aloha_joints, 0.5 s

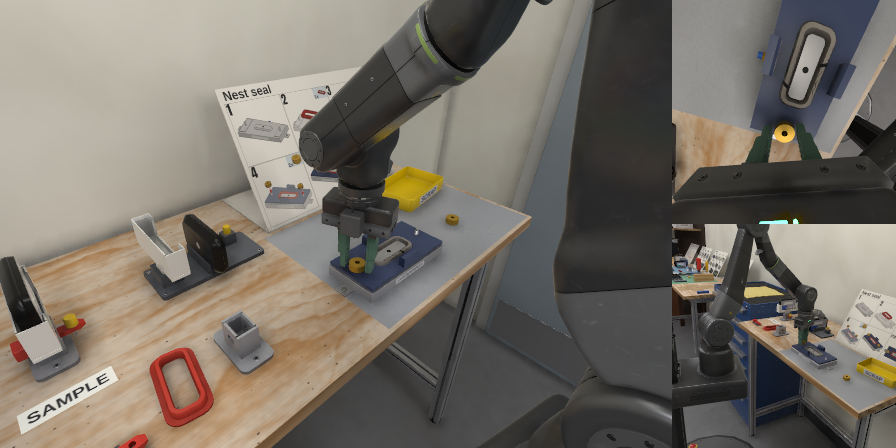R joints -14 29 103 0 48 67, 462 34 49, 0 0 -100, -79 -61 0, 34. Torso joints 449. Base. Camera 42 321 440, 73 -43 -53, -49 -87 2
[-0.248, 0.501, 1.802, -0.005, 0.839, 1.168, 0.31, 0.449, 0.000, 0.000, 0.000]

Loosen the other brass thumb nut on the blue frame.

[-0.248, 0.503, 1.802, -0.007, 0.836, 2.312, 0.31, 0.449, 0.000, 0.000, 0.000]
